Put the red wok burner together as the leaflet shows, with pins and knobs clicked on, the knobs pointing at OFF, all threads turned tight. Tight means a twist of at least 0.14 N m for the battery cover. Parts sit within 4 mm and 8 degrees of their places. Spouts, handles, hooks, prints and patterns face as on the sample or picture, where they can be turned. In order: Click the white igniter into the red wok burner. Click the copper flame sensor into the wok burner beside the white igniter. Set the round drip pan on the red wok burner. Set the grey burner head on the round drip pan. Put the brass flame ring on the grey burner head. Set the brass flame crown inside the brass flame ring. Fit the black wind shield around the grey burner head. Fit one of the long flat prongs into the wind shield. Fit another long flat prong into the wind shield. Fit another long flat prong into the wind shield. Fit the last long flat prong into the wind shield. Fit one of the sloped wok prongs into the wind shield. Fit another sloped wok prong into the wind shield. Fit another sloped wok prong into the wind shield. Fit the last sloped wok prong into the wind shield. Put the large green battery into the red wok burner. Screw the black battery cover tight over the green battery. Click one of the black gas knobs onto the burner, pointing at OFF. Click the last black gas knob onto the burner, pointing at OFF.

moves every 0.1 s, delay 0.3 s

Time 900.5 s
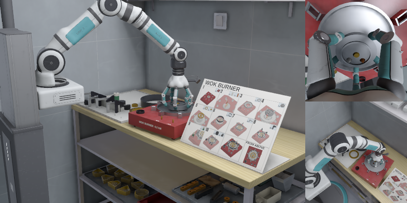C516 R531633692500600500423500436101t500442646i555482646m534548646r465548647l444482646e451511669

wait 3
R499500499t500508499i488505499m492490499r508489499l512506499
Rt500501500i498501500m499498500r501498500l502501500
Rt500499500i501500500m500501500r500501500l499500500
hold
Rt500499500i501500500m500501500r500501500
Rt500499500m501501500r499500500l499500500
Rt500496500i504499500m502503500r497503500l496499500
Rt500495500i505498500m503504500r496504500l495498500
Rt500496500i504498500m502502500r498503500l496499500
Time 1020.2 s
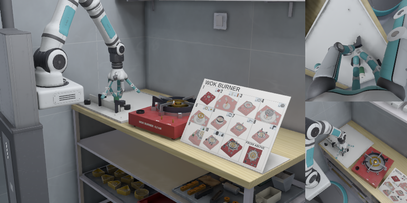C516 R453631734500600500444500583022t500481647i613463629m511515647r489515647l390465632e413490682

hold
R499504499
R499509499
R499514499
R500515499
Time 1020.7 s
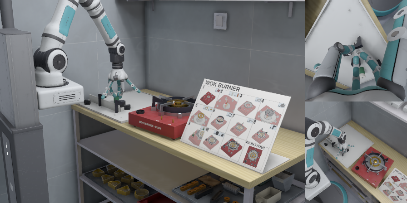C516 R453632733500600500444500583022t500481647i613463629m511515647r489515647l389464631e413491682

R500514498
R500510498
R499505498
hold
hold
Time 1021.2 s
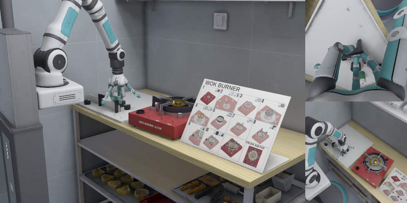C516 R453640733500600500444500583022t500481647i613463629m511515647r489515647l389464631e416494687

hold
Rt500504500m498497500r502497500l498499498
Rt500505500m497495500r503495500
Rt500505500m497495500
Rt500505500m496495500r504495500
Rt500505500m496495500r504495500
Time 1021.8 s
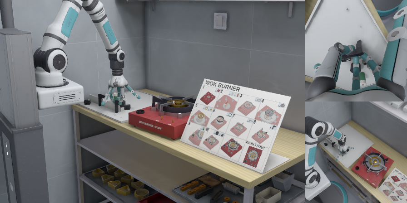C516 R453640733500600500444500583017t500484647i613463629m510514647r490514647l389464631e417494687

R500499499t500505500m496495500r504495500
Rt500504498m497496498r503496498
Rt500511493i497501502m493491493r506491493l501500500
Rt500518487i494502505m490486488r510486488l504501503
Rt500520486i494502505m489485487r511485487l506502505
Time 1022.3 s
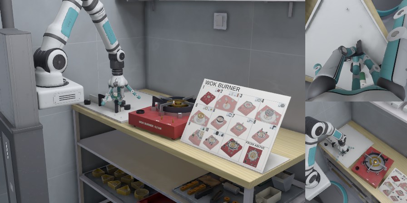C516 R453640733500600500444500583007t500488648i613463629m507509649r493509649l389464631e417494687

Ri494502505m489485488r511485488l505502504
Rt500519488i494502505l503501503
Ri494502505l502501501
Ri494502504l501500500
Ri494502504l502501501
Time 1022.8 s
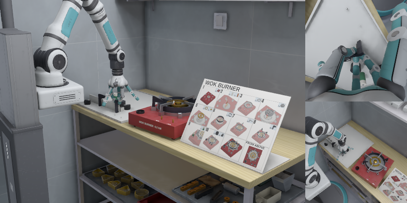C516 R453640733500600500444500583005t500490646i605466636m506508647r494508647l399467639e417494687

R500494499i494502504l505502503
R500485499i493502504l506502504
R500473499500501500500
R500461499
R503452498500509501500i497501502
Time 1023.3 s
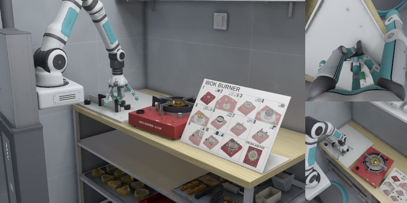C516 R453638733500600500444500583005t500490646i596468642m506508647r494508647l404469642e415493685

R509447497500524501500
R520450495500534500500
R533457493500537500500
R543469491500538501500i501500499r510485489
R551480490500538501500
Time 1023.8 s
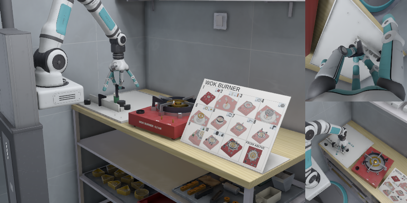C516 R457613733500600500472500596005t500490646i591470645m506508647r494508647l406470644e407486672

R555490489500538500500
R556497489500538500500i498501500
R555499488500538500500
R555499488500538500500
R555499488501538499500
